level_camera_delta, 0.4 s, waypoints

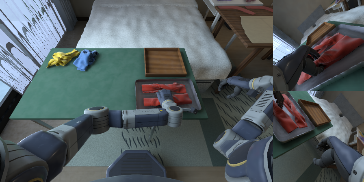R 484 561 366, 0 100 0, -42 0 91, 38, tips 14 21 124, 21 73 125, 4 73 125, -13 74 122, -28 76 109. L 164 625 356, 0 96 28, -1 28 -96, 30, tips 15 -24 125, 22 -69 128, 4 -70 126, -14 -71 123, -30 -73 111. Base. Head 0 57. Camera 1452, 0 83 56, 100 0 0

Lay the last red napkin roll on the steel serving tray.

R500500500500500500501t500501500i500500500m500501500r500500500l500500500 L500500500488500500524t500512499i499488497m500489500r501490499l503491498 B500500500
